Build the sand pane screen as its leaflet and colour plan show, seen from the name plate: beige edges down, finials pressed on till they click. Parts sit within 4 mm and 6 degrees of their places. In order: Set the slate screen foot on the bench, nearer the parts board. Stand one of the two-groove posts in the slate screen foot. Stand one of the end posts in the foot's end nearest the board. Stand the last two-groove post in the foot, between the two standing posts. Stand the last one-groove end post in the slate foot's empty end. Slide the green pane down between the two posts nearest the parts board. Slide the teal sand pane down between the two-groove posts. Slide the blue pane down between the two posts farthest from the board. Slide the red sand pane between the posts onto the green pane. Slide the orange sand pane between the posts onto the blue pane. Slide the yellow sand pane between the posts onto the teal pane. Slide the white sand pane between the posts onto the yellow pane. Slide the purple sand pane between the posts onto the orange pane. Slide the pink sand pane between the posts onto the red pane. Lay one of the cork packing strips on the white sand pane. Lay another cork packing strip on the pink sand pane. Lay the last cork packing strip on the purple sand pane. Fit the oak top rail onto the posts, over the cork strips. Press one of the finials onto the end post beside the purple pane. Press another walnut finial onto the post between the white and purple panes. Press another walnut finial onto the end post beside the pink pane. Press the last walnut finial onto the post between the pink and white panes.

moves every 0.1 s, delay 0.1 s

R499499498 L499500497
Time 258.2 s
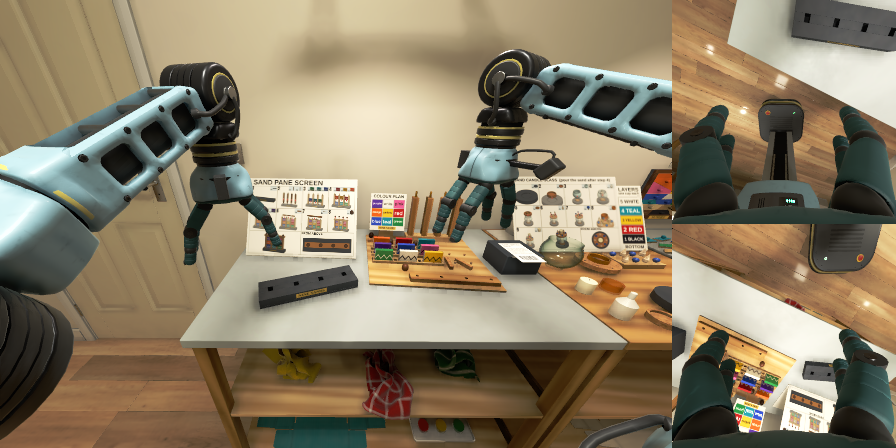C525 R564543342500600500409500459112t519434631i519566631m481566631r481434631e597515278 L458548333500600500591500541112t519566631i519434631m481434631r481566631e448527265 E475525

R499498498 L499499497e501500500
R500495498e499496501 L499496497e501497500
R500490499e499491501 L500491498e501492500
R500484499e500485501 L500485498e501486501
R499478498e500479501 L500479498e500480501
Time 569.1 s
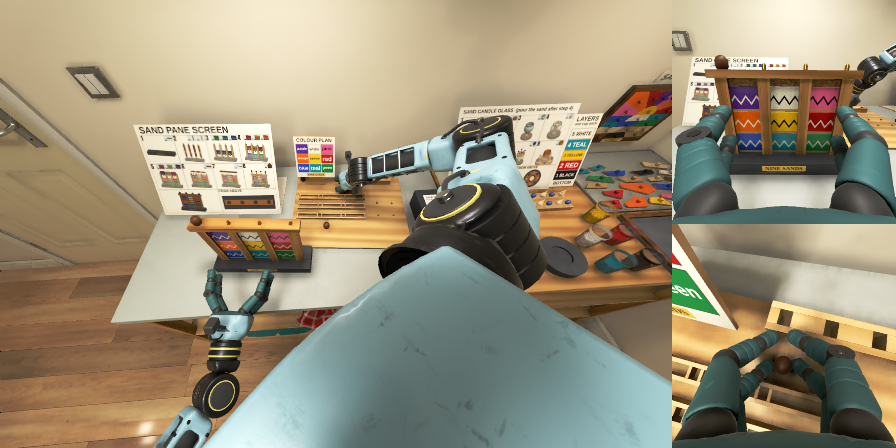C555 R511656403486581557597500524006t518488631i519510632m481516632r481481631e569565336 L445627299502491600600500498110t519563631i519437631m481437631r481563631e417604178 E451555

Rt500505500
Rt500503500i500499500r500501500
R500498499t500502498i500495497m500495498r500506498
R500492499t500504497i500491495m500491497r500510497
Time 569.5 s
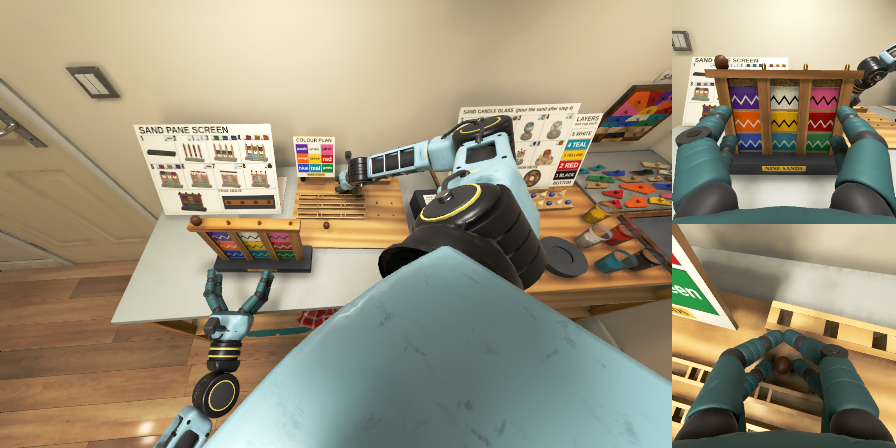C555 R511656403486581557597500524000t518493631i519506632m481517631r481480631e569565336 L445627299502491600600500498110t519563631i519437631m481437631r481563631e418604178 E451555

R499484498t500504497
R495474494500499500500t500505498i500491496m500491497r500509497
R488467488500498500500
R478461477500495500500
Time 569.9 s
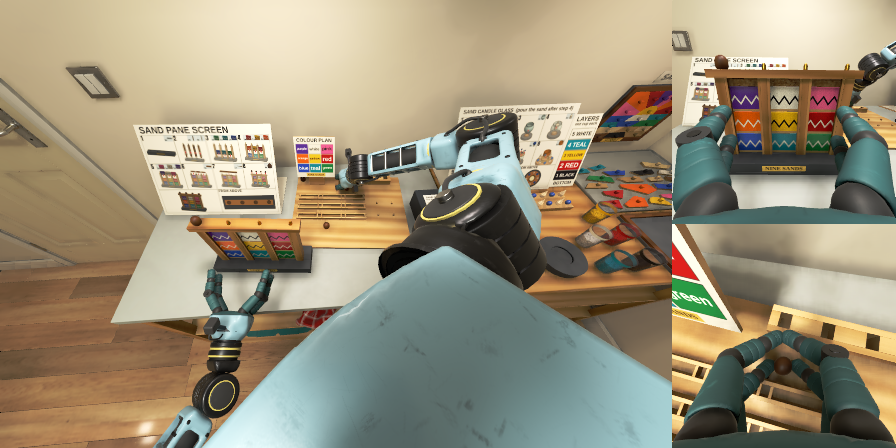C555 R511652403486581557597500524000t518493630i519505630m481515630r481482631e571563336 L445627299502491600600500498110t519563631i519437631m481437631r481563631e417604178 E451555

R467459467500493500500
R458457458500491500500
R451455452499490500500
R447456448499489500500
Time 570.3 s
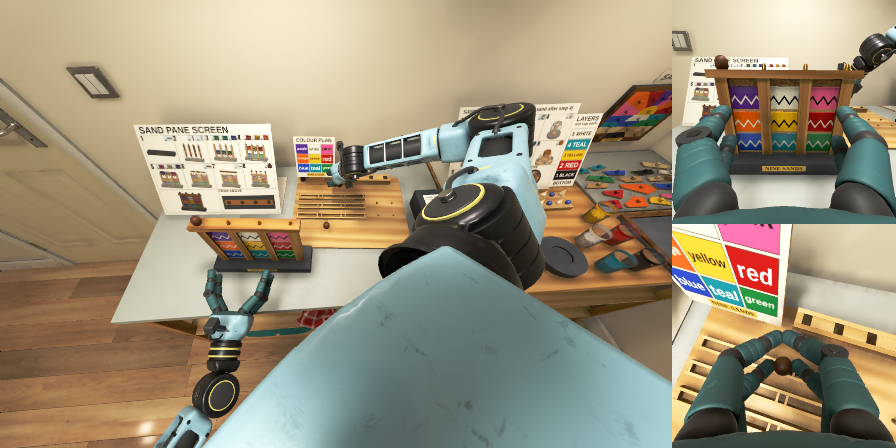C555 R502640395482581556595500530000t518493630i519505631m481515630r481482631e573559335 L445627299502491600600500498110t519563631i519437631m481437631r481563631e417604178 E451555

R445457446499489500500e488503507
R444459444500489500500e480507510
R443461443500489500500
R442463442500489500500
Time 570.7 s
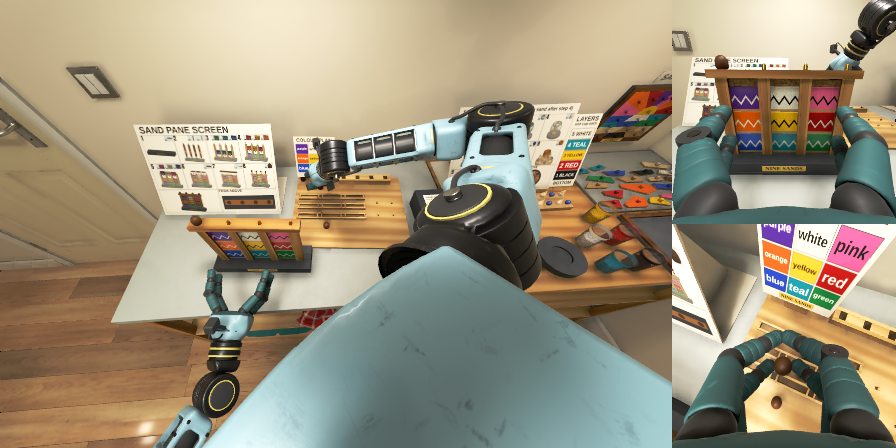C555 R485626379476581553591500541000t518493630i519505631m481515630r481482631e571559337 L445627299501491600600500499110t519563631i519437631m481437631r481563631e418604178 E451555

R441465442500489500500
R441466442500489500500
R442467442500488500500
R442467442500488500500
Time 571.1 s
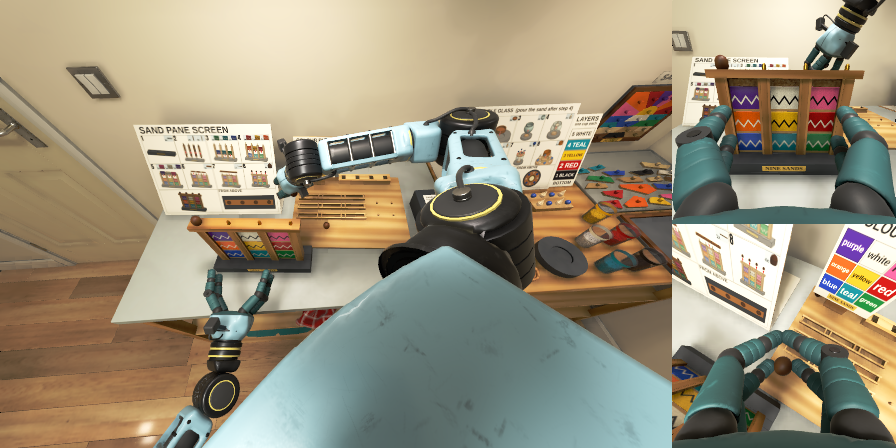C555 R467615361470581550586500551000t518493630i519505631m481515630r481482631e559564341 L445627299501491600600500499110t519563631i519437631m481437631r481563631e418604178 E451555

R442466442500489500500e433512507
R444468445500489500500e432507503
R448470448500490500500
R457476456500491500500
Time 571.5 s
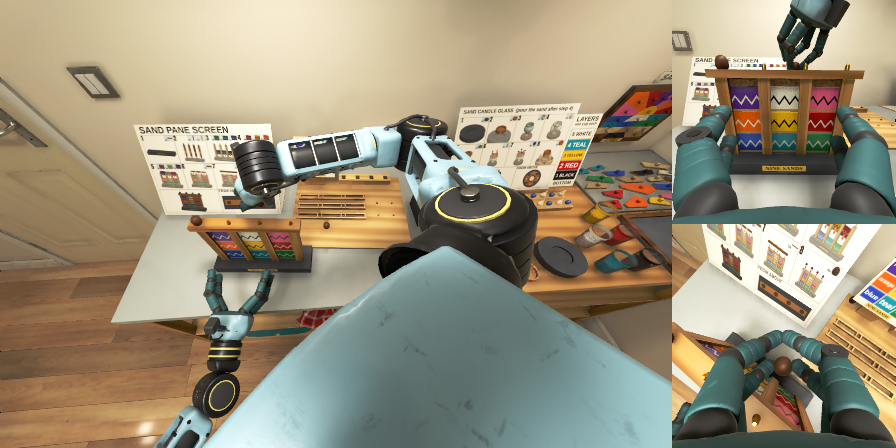C555 R448605344464581546579500561000t518493630i519505631m481515630r481482631e539569344 L445627299501491600600500499110t519563631i519437631m481437631r481563631e418604178 E451555

R466482464500493501500
R477489475500495501500
R485495484500496501500
R492500491
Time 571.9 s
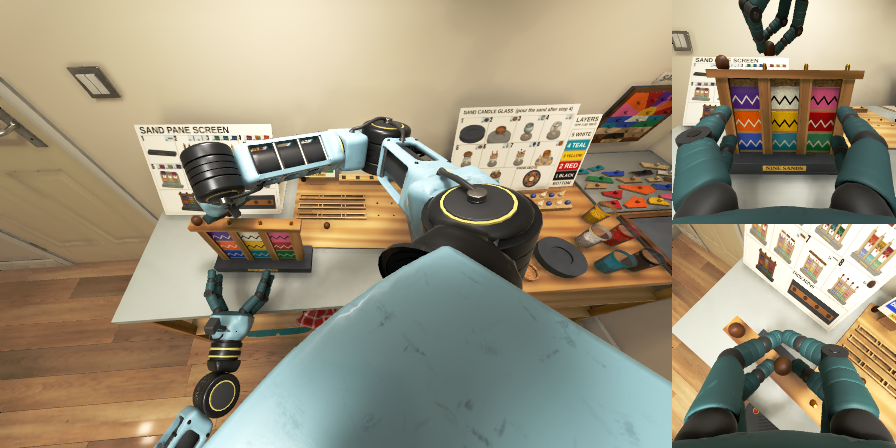C555 R436599332461581543574500568000t518493630i519505631m481515630r481482631e524569343 L445627299501491600600500499110t519563631i519437631m481437631r481563631e418604178 E451555

R497503495
hold
R501502499
hold
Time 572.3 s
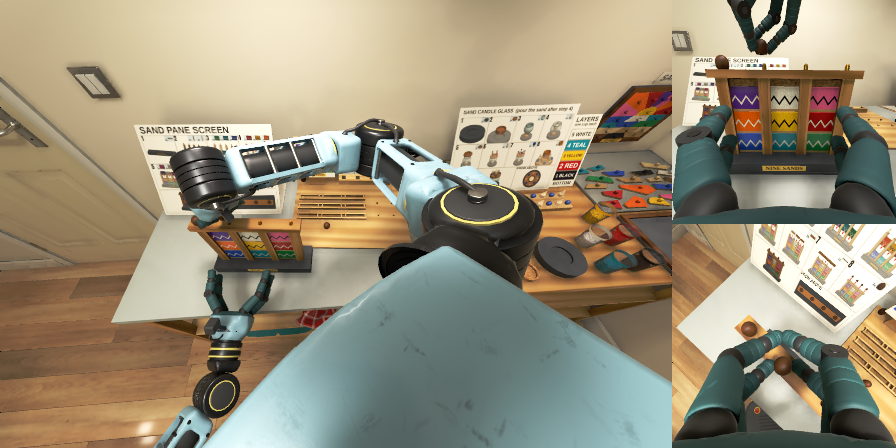C555 R434599329459581542572500569000t518493630i519505631m481515630r481482631e522570342 L445627299501491600600500499110t519563631i519437631m481437631r481563631e418604178 E451555

hold
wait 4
R502500500
hold
hold
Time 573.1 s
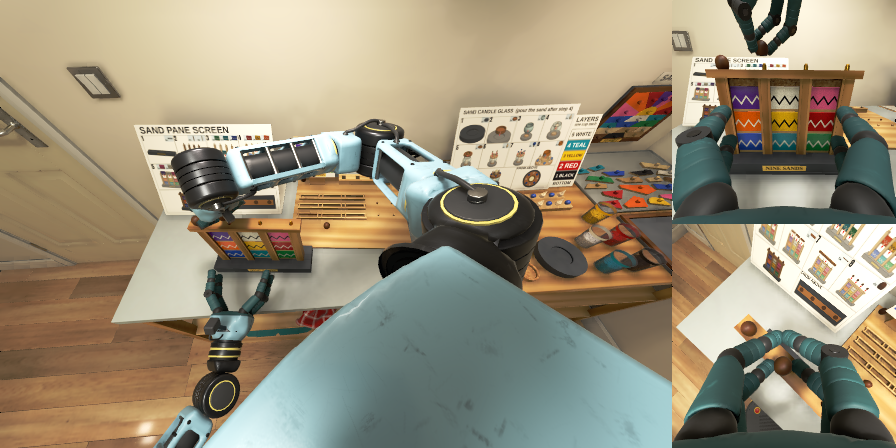C555 R434600329459581542572500569000t518493630i519505631m481515630r481482631e522570342 L445627299501491600600500499110t519563631i519437631m481437631r481563631e418604178 E451555

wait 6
Rt500506498m500491497r500509497
R501501499t500508496i500487493m500487495r500514495
R502503500t500509496m500486495
R503504500501499500500
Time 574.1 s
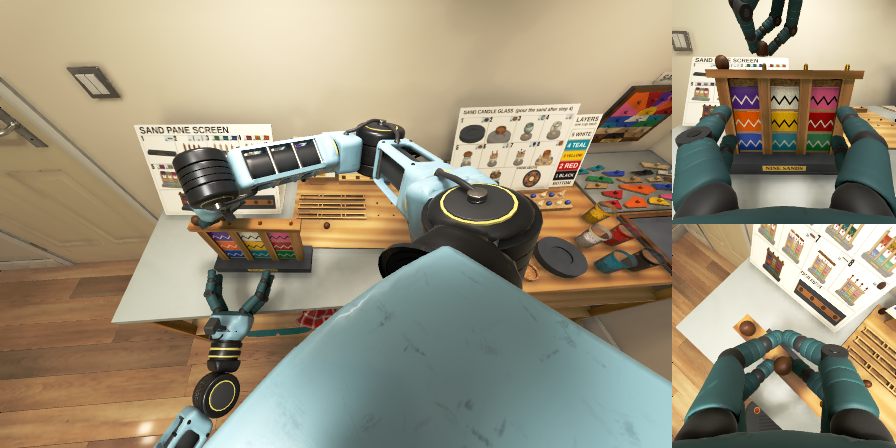C555 R434600330459581542572500569000t518493630i519505631m481515630r481482631e522570342 L445627299502491600600500498110t519563631i519437631m481437631r481563631e418604178 E451555

R503504500m500486495r500514495
R502503499
R501503499500500500500
R501503499
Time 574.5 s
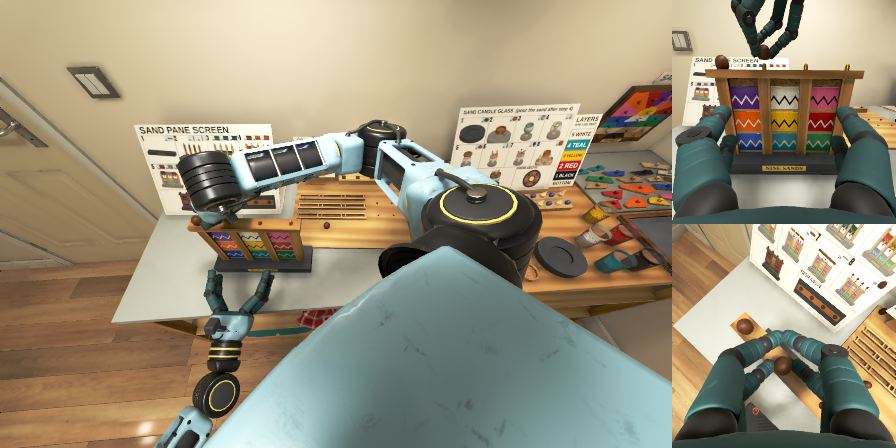C555 R435601330459581542571500570000t518494630i519505630m481515630r481483630e523570342 L445627299502491600600500498110t519563631i519437631m481437631r481563631e418604178 E451555

R501505499
R501505499
R501506499
R501506499
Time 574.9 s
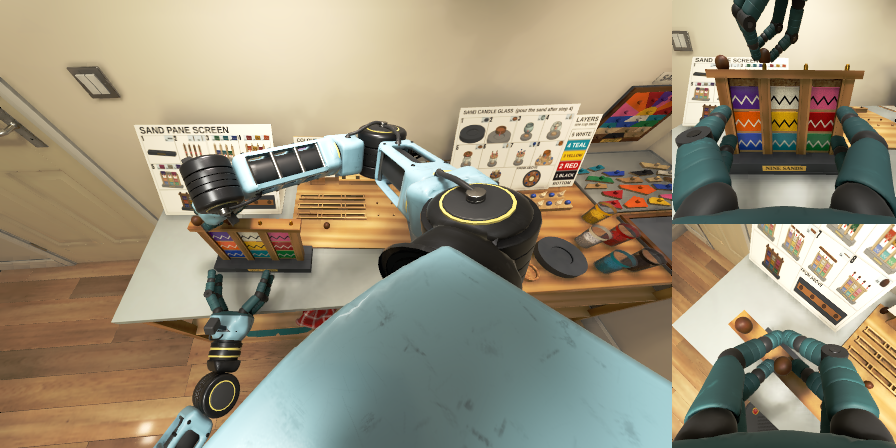C555 R435603330459581542572500570000t518494630i519505630m481515630r481483630e524571342 L445627299502491600600500498110t519563631i519437631m481437631r481563631e418604178 E451555

R501506500
R501506500
R501506500
R501505499
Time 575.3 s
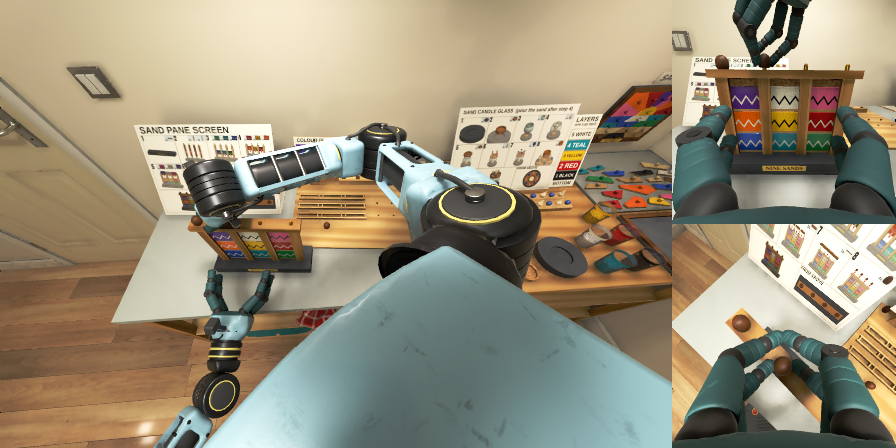C555 R435605330459581542572500570000t518494630i519505630m481515630r481483630e524572342 L445627299502491600600500498110t519563631i519437631m481437631r481563631e418604178 E451555

R501504499
hold
hold
R500500500
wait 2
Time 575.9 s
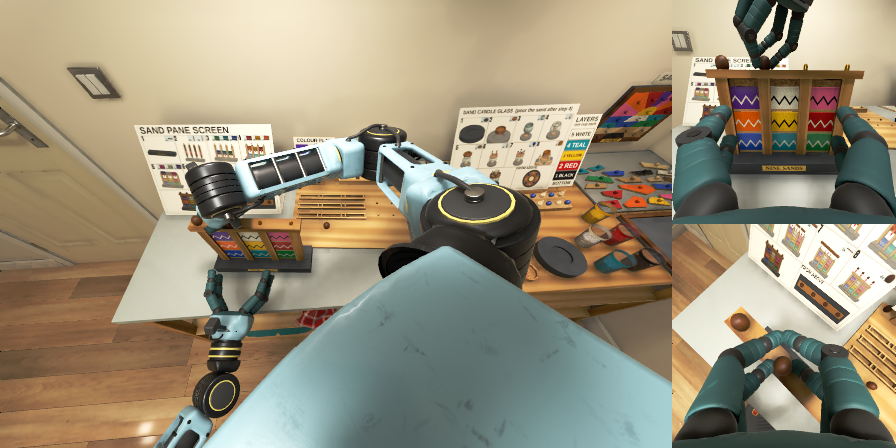C555 R435606330459581542572500570000t518494630i519505630m481514630r481483630e524572342 L445627299502491600600500498110t519563631i519437631m481437631r481563631e418604178 E451555

hold
R501500499
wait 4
Rt500507497i500488494m500488495r500513495
R501501500t500499499i500498498m500495498r500507498
R501502500t500488501i500513500m500505500r500497500
Rt500483501i500520501m500510501r500493501
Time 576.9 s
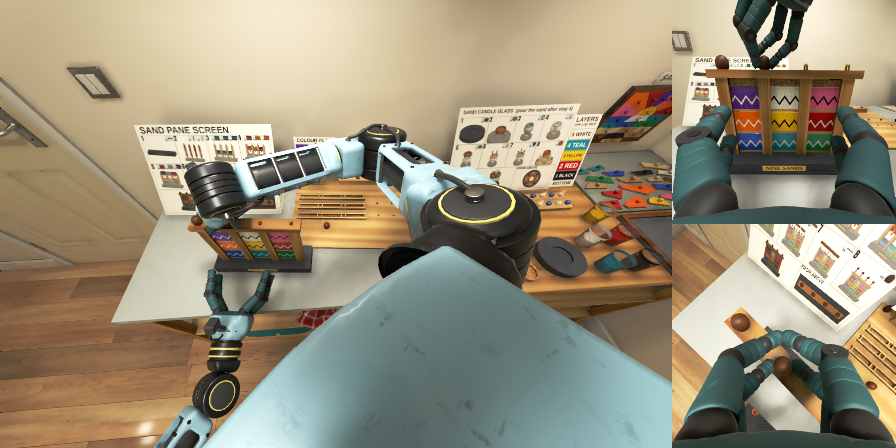C555 R435605330459581542572500570000t518493630i519505630m481515630r481483630e524572342 L445627299502491600600500498110t519563631i519437631m481437631r481563631e418604178 E451555

Rt500485501i500518501m500510501r500492501
Rm500510501r500492501
R500502499m500504500r500492501
Rm500501500r500492501
